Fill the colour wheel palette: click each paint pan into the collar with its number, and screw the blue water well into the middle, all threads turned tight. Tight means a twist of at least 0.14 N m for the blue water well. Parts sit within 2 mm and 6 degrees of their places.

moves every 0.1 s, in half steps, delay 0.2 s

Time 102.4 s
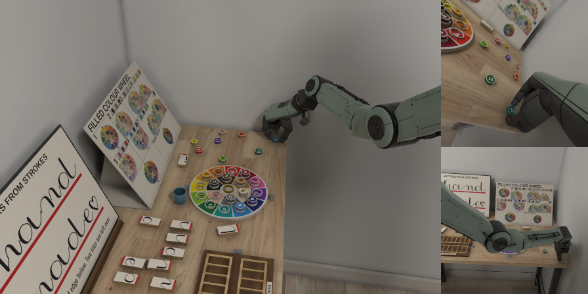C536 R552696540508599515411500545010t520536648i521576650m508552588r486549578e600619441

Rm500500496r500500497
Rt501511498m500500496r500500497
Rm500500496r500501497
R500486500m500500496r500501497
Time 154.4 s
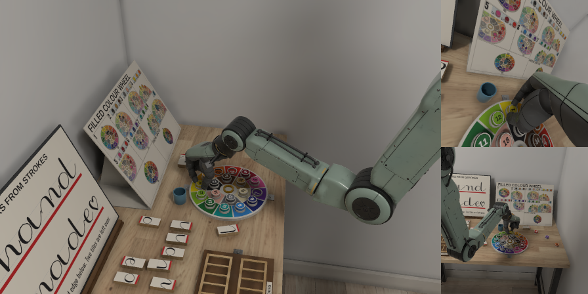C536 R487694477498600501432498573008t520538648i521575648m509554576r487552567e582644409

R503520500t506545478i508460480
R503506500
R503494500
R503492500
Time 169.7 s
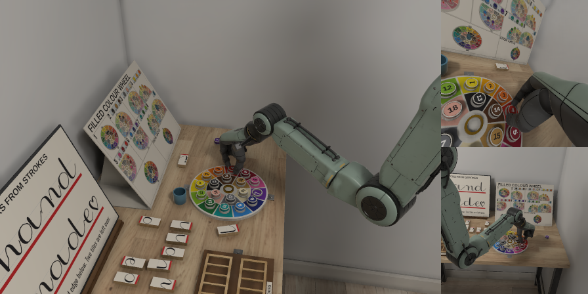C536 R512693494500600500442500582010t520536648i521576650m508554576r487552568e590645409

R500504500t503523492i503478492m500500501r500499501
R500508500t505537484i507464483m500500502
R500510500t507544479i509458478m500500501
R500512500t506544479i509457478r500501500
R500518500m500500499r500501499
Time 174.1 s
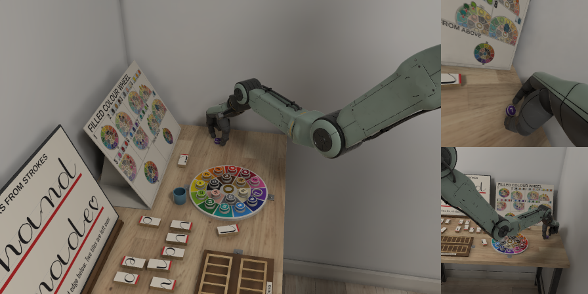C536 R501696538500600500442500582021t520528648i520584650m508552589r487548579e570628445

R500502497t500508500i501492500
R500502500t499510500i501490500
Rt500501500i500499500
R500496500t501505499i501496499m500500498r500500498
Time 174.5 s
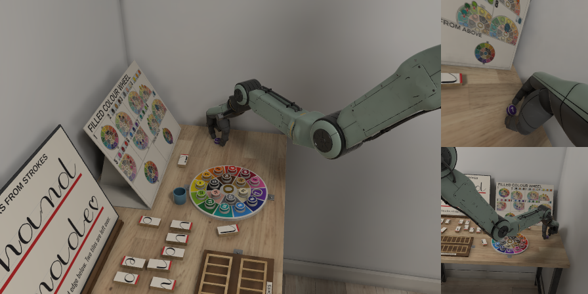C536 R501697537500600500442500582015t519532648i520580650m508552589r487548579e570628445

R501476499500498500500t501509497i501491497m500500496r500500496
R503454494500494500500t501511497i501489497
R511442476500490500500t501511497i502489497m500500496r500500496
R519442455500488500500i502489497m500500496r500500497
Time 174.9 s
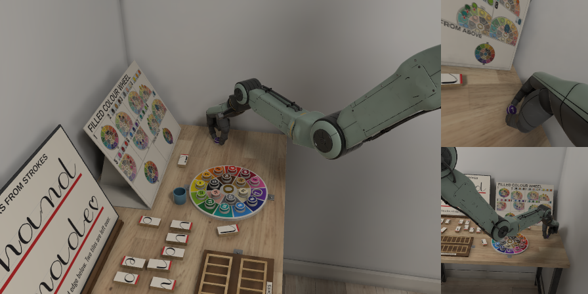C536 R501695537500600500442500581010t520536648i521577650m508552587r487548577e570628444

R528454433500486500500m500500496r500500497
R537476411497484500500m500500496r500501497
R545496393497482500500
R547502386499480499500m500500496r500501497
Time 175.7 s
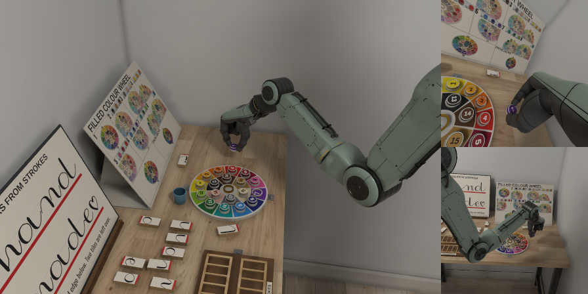C536 R515682505500600501425499566009t520537648i521576650m508553578r487550570e588643418

R547508389496482498500m500501499r500502499
R542518401496486498500
R528530428497490500500
R513540464
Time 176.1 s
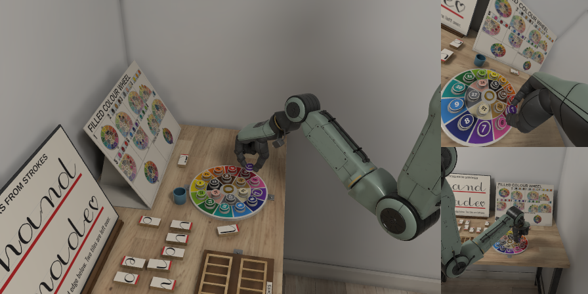C536 R526682480500600501417499555009t520537648i521576650m508554576r487551567e601647398

R505538490
R500524500
hold
R500502500
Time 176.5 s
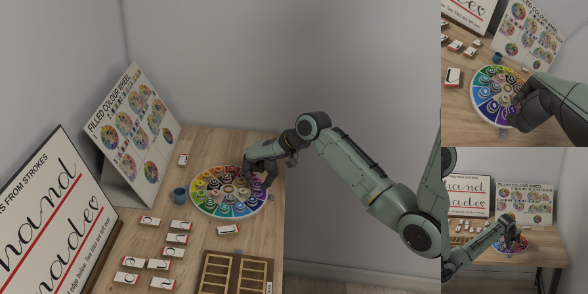C536 R530689470500600500414500552010t520537648i521576650m508554576r487552567e607647389

hold
hold
hold
R501506499
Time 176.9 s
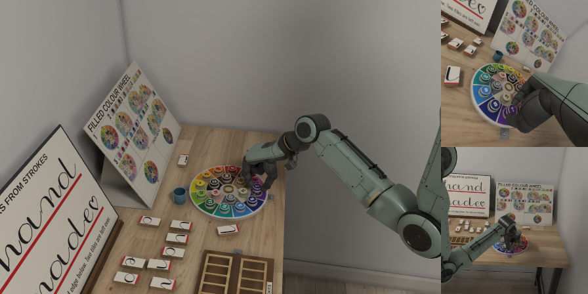C536 R530691470500600500414500552010t520537648i521576650m508554576r487552567e607647389

R503510497
R503510497
R501510501
R501508501
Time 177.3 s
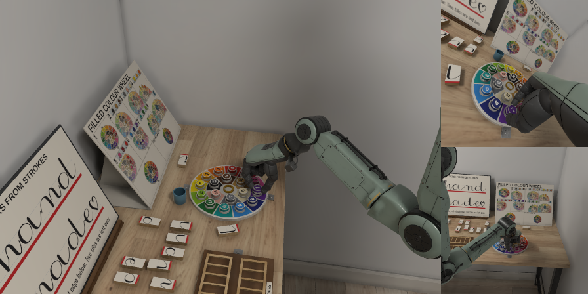C536 R530692470500600500414500552010t520537648i521576650m508554576r487552567e607647389

R500504500
hold
R500502500
hold
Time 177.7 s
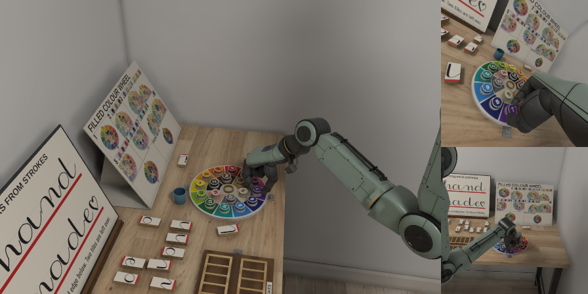C536 R530693470500600500414500552010t520537648i521576650m508554576r487552567e607647388

hold
R500504500t502515496i502485495m500499501r500499501
R500506500t504529490i505471489m500499502r500499502
R501508499t506543480i508458479
R500512500i507458478m500501500
R500518500t507543479i506458478r500500499
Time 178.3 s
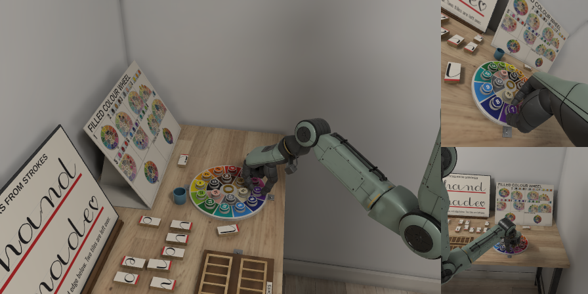C536 R530694470499600500414500552008t520537648i524576649m508553577r487551568e607647388

R501522499m500500499
R501530499t506543479m500500499
R500536500
R501542501
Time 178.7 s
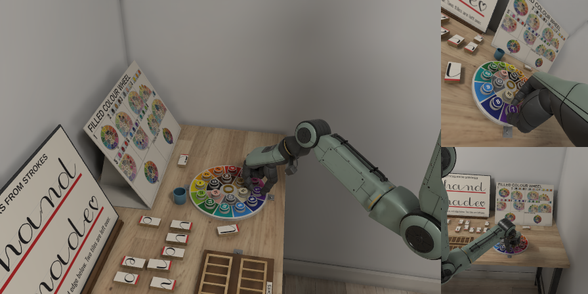C536 R530694470499600500414499552008t519538647i521576649m508554577r487551568e607647388

R501544501
R501536501
R501522501
R501508501
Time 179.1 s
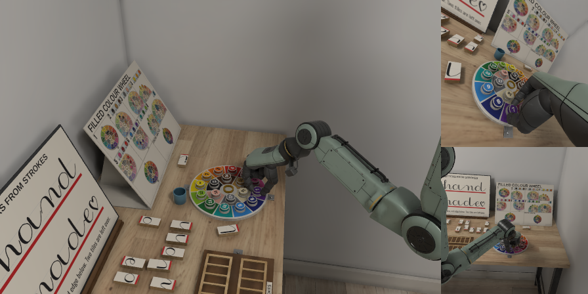C536 R530695470499600501414498552008t519538647i521575649m508554576r487551568e607647389

R503494500
R503492500
hold
hold
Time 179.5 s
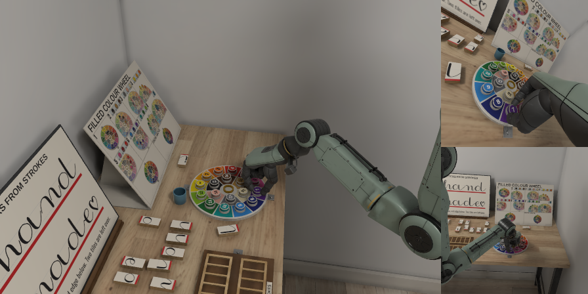C536 R530694470500600500414500552008t519538647i521575649m508554576r487551568e608647388

R501496501t503523492i504477492
R501498501t500499500i500499500
R501500501i500501500
Rt500499500
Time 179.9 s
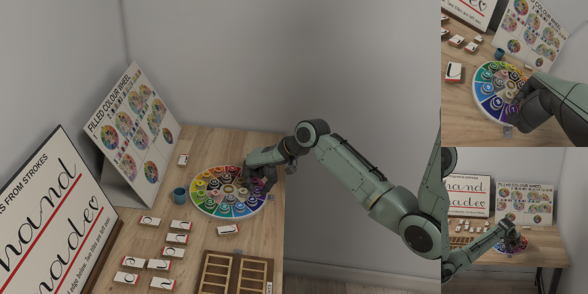C536 R530694470500600500414500552008t519537648i521576649m508554576r487551568e607647388

R501498501
R500494500t500499500i500500499
R500474500t500495500i499504500m500500501r500500501
R493452498t501489500i499510500m500499506r500498506
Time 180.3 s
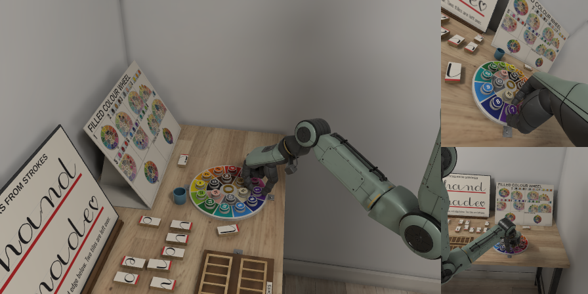C536 R530693470500600500414500552012t519535648i521578649m508554576r487551568e607647388

R468434497t501488501i499513501m500498509r500497508
R437430493t500490500i499511500m500498509r500498508
R406454489t500495500i500505500m500500507r500499506
R383484486i500501500
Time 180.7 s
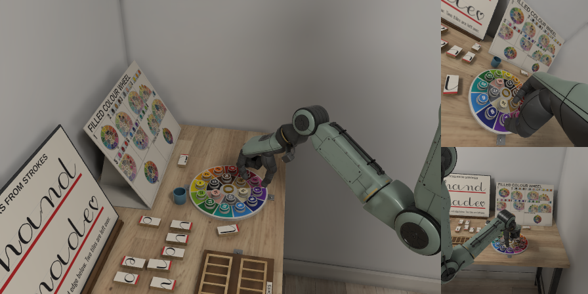C536 R525682469500600500415499552027t519524648i520589650m508552583r487549574e606647391

R373498484i500499500m499500503r500500502
R373498484
R373500484m500500501r500500501
R379506484
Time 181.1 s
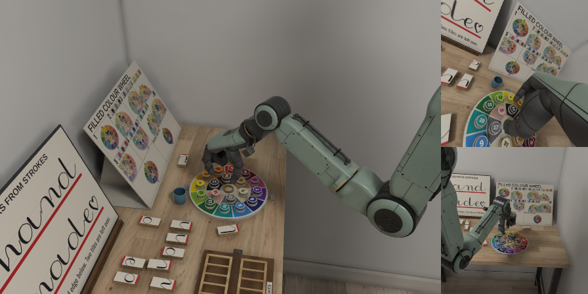C536 R500678466501600500415501552032t519521648i519592650m508552589r487548579e594646402

R401532488
R428558493
R463562496
R489550500
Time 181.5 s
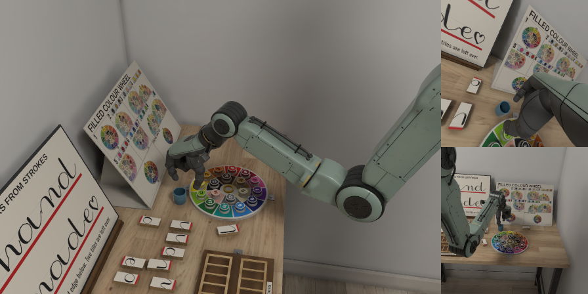C536 R476683463501600500414501552032t519521648i519592650m508552589r487548580e578643410

R500530500
R503514500
hold
hold
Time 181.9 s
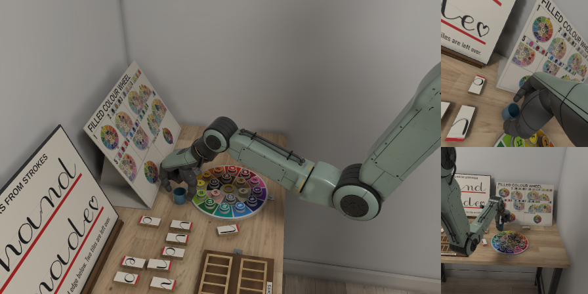C536 R473691462500600500414500552032t519521648i519592650m508552589r487548580e576642410

hold
R503498500t500503500i500497500
R504498502t500506500i500494500
R503500500t500509500i500491500
Rt500500501i500499500
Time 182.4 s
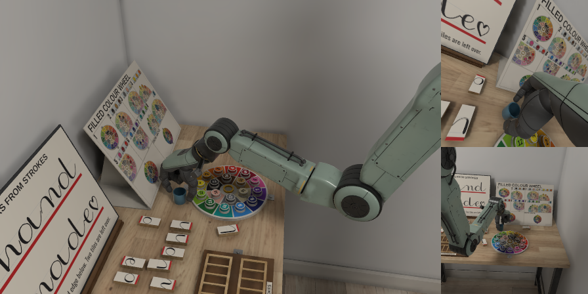C536 R473692462500600500414500552031t519522648i519591650m508552589r487548580e576643410

Rt501505499i501494499m500500499r500500498
R500496500t500499500i500498500m499500500r500501500
R501478501t500504500i500497500
R504456502t500500501i499500500m500500501r500500501
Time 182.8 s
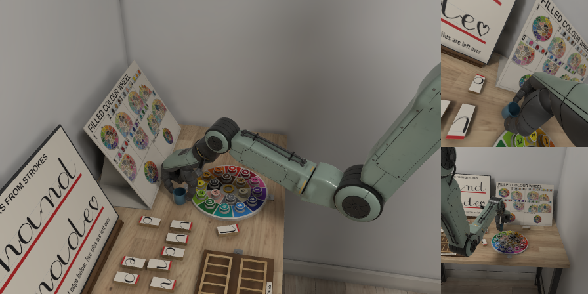C536 R473692463500600500414500552021t520528648i520584649m508552589r487548579e577643410

R515446505t501509499i501492499m500500498r500500498
R529448508501496499500t501515497i502486497m500500496r500500496
R534464510501478499500t501517496i502484496
R534480510499460499500t501517496i502483496m500500496r500500497
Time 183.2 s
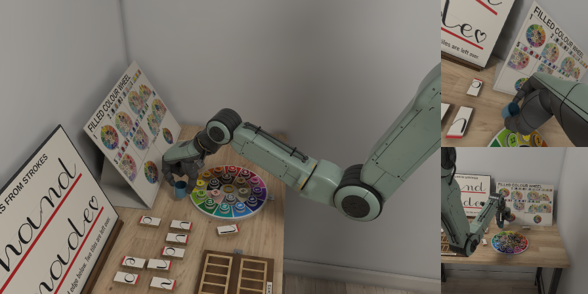C536 R475684463499600500414499552019t520529649i520583650m508552589r487549579e577643410

R535492511499450499500m500500496r500500497
R533496513500448500500r500500497
R533500513499448499500t502517496m500500496r500500497
R535500511499446499500m500500496r500501497
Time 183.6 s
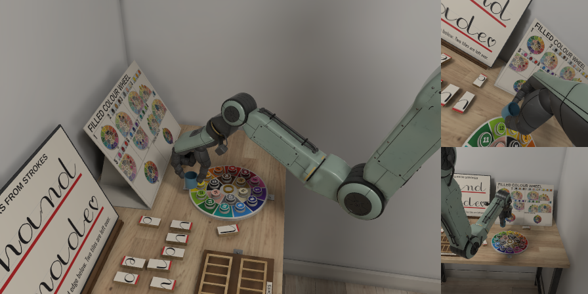C536 R482678465500600501404500528017t519531649i520581650m508552583r487549575e580643412

R535500511499446499500
R536500513499448499500m500501497r500501497
R536502513499448499500
R535500511499448499500m500501498r500501498
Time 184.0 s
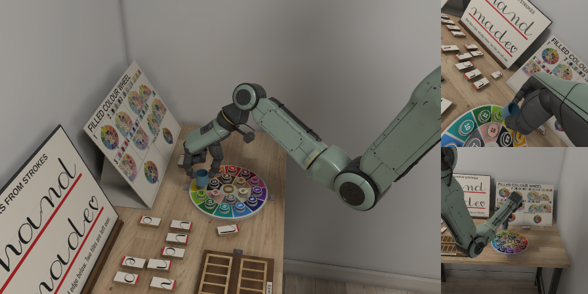C536 R490678468500600501401500488017t519531649i520581650m508552579r487550571e579642418

R535500511499448499500
R535500511499446499500r499501499
R535500511499446499500
R535502511499450499500
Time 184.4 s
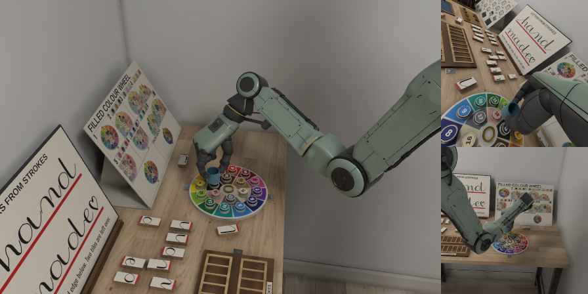C536 R499678471499600501416500445018t520531649i520581650m508554576r487551568e576638428

R535508511500458497500
R531514510500466497500
R520526506500482497500
R508534503
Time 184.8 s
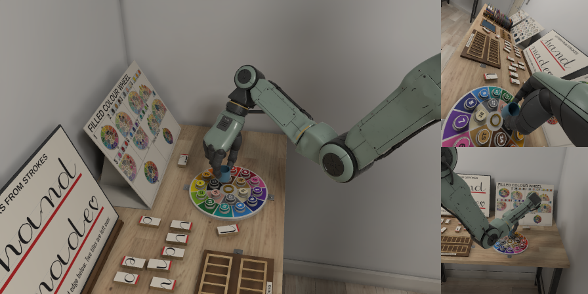C536 R506679473499600500438500421018t520531649i520581650m508554576r486551568e573635433

R503526500
R501512499500500500500
R500504500
R500502500
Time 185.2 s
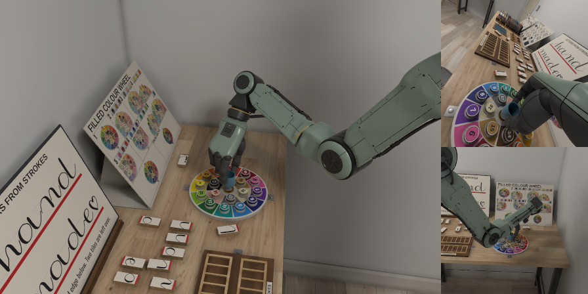C536 R508684474500600500445500417018t520531649i520581650m508554576r486551568e573635434

hold
hold
R499506499
R500510497
R500510497
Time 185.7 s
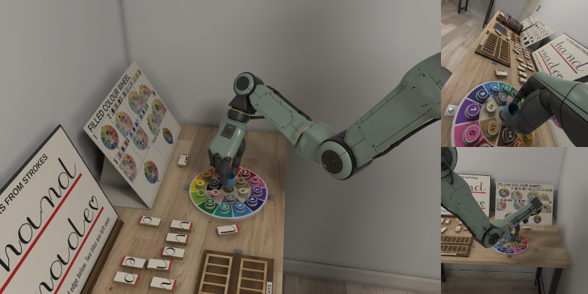C536 R508685474500600500445500417018t520531649i520581650m508554576r486551568e573635434

R500508500
R500508500500504500500
R500506500500510500500
R500506500500530500500
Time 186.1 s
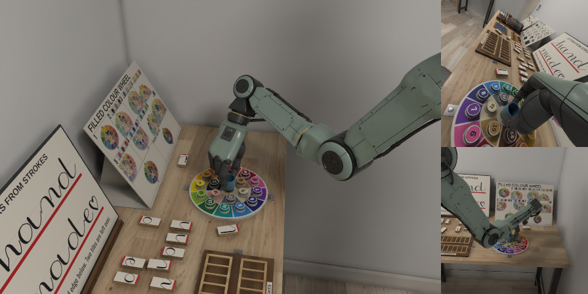C536 R508687473500600500445500417018t520530649i520581650m508554576r486551568e573635434

R500506500500552500500
R500506500500570500500
R500506500500580500500
R500506500500584500500
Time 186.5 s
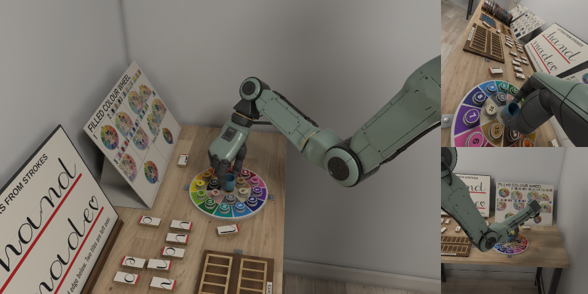C536 R508687473500600500428500431018t520530649i520581650m508554576r486551568e577638429

R500506500501584501500
R500506500501580501500
R500506500501574501500
R500506500500570500500
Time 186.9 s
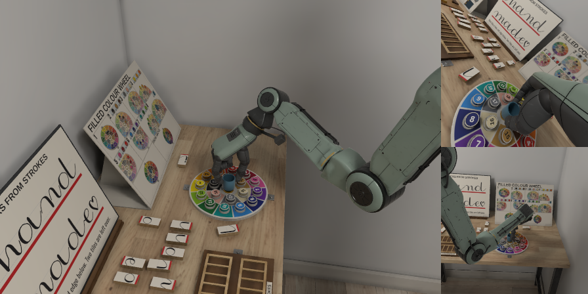C536 R508687473500600500401500485018t520530649i520581650m508554576r486551568e588644415

R500506500500564500500
R500506500501560501500
R500506500501560501500
R500506500500560500500
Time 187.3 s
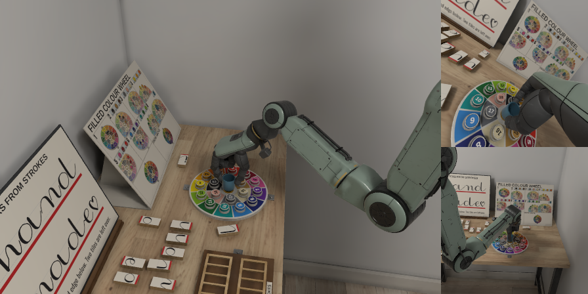C536 R508687473500600500407500537018t519530649i520581650m508554576r486551568e594646404

R500506500501558499500
R500506500501558499500
R500506500500558500500
R500506500500560500500
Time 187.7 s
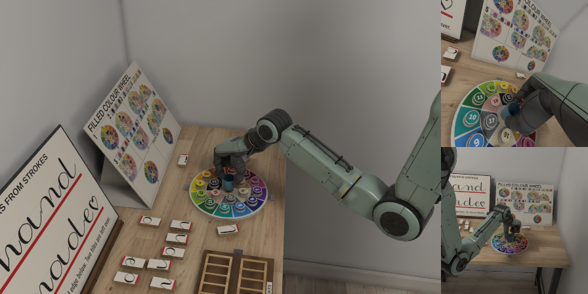C536 R508688473500600500432500573018t519530649i520581650m508554576r486551568e597647400

R500506500500564500500
R500506500499566499500
R500506500499570499500
R500506500500576497500
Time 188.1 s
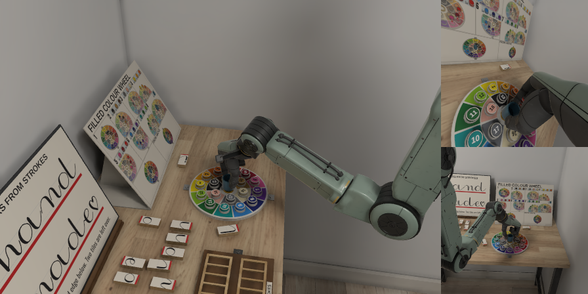C536 R508688473499600500472500596018t519530649i520581650m508554576r486551568e593646401

R500506500500580497500
R500502500499584499500
R500500500499584499500
R500496500499572499500
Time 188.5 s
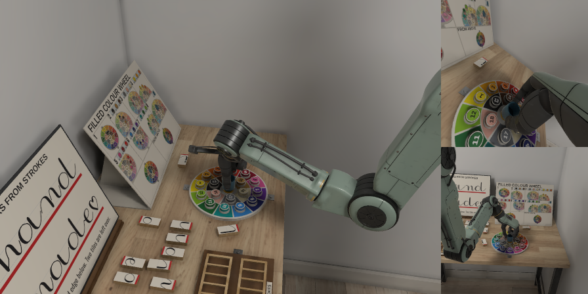C536 R508688474500600500527500596018t519531649i520581650m508554576r486551568e581644406

R500494500499554499500
R500494500499528499500
R500494500500508500500
Rt504517496
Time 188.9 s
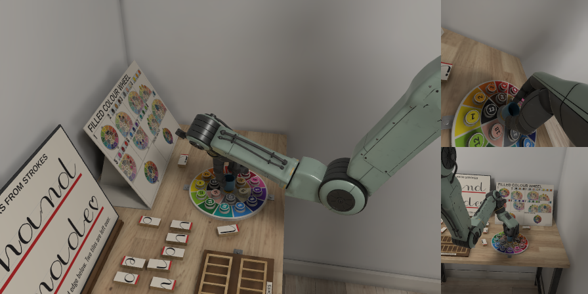C536 R509687474500600500572500569018t519530649i520581650m508554576r486551568e567639412

hold
R500498500t502512497i501489497
R500500500t500504499i501497499
R499504499500498500500t499500500i500501500
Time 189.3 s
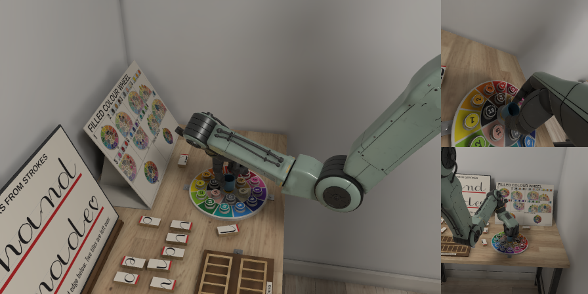C536 R509687474500600500574500567018t520530649i520581650m508554576r486551568e566639413

Rt499499500
R501502499500496500500
R501502499500492500500t500499500i499500500
R500502500500484500500t500496500i500503500
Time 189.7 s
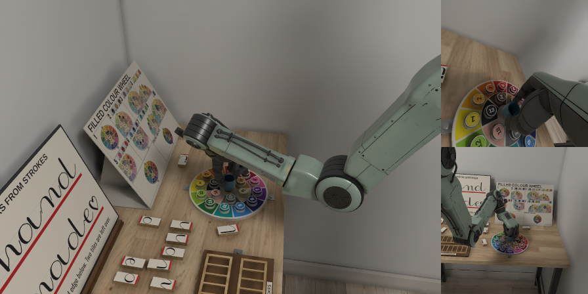C536 R508687473500600500573500568021t519529649i520583650m508554576r486551568e566639412

R500502500500466500500t500494500i500505500m500499504r500499504
R500500500500446500500t500495500i500505500m500500507r500499506
R501500499500430500500t500498500i500502500m500500507r501499506
R501500499500422500500m500500507r501499506
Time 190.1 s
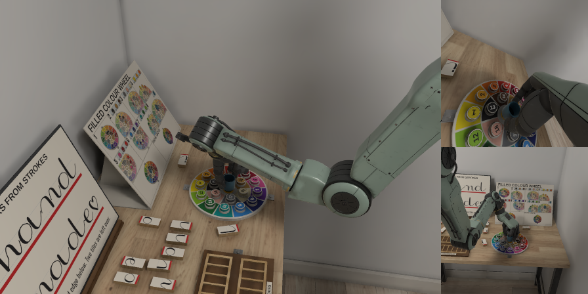C536 R508688473500600500558500581026t519525649i520587650m508553578r486551570e570640411

R501500499501420501500m500499506r500499505
R501500501501422501500m500500503r500499505
R501500501501428501500m500500503r500499503
R500500500501432501500
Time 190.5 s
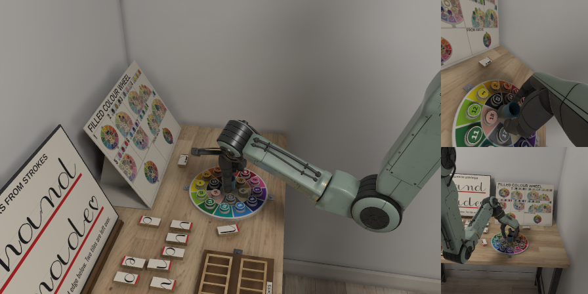C536 R508688473501600500496500600028t519524649i520589650m508552587r486549578e588646403

R500500500500436503500m500500502
R501500501500440503500
R501500501500442500500
R500500500500442500500
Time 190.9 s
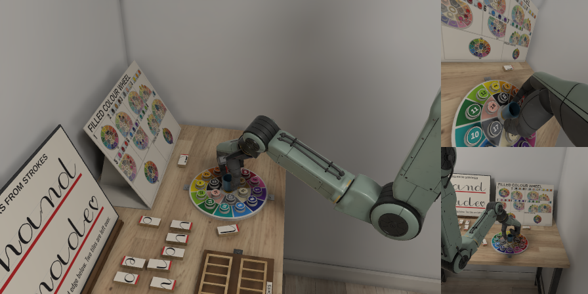C536 R508688473500600500449500586028t519524649i520589650m508552589r487548580e596647400

R500500500499442501500
R501500501499442501500
R500500503500442500500
R500500500500440500500
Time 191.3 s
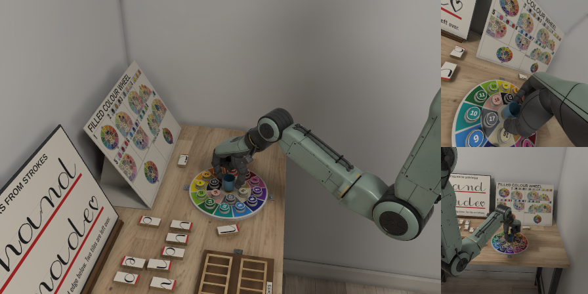C536 R508688473500600500417500556028t519524649i520589650m508552589r487548580e596647401

R500500500500438500500
R501500501500434500500
R501500501500430500500
R500500500499424499500
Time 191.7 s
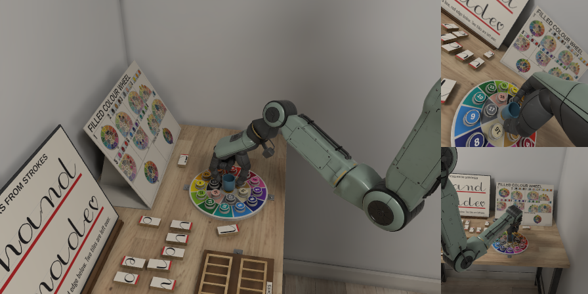C536 R508688473500600501402500518028t519524649i520589650m508552589r487548580e594646406

R500500500499418499500
R500500503499416499500
R499500501499416499500
R500500500499424499500
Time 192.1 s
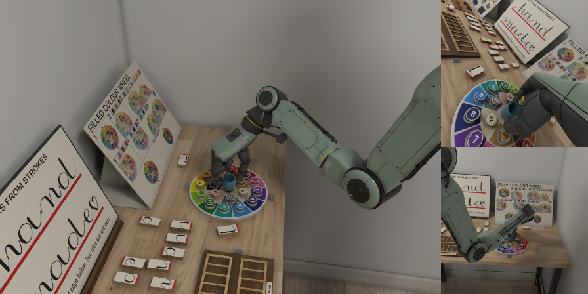C536 R508688473499600501412500452028t519524649i520589650m508552589r487548580e583641423

R501500499499438499500
R501500499500458497500
R500500500500482497500
R500500500499496499500
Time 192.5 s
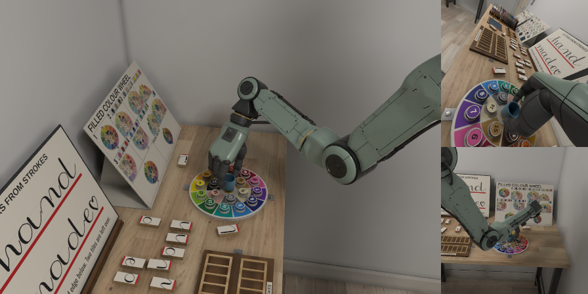C536 R508688473499600501443500418028t519524649i520589650m508552589r487548580e574635433

hold
hold
Rt501504500i500497500
R500500500500504500500t500505500i500495500
Rt500505500
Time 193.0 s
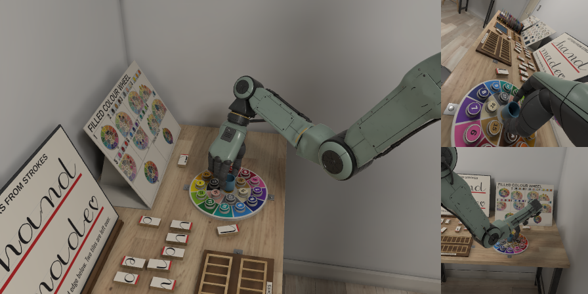C536 R509688473500600500445500416028t519524649i520589650m508552589r487548580e573635434

R500500500500504500500t500504500i500495500
R500500500500508500500t500504500i500495500
R500500500500514500500t500504499i500495499m500500499r500500499
R500500500500532500500t501510498i501490498m500500496r500500497
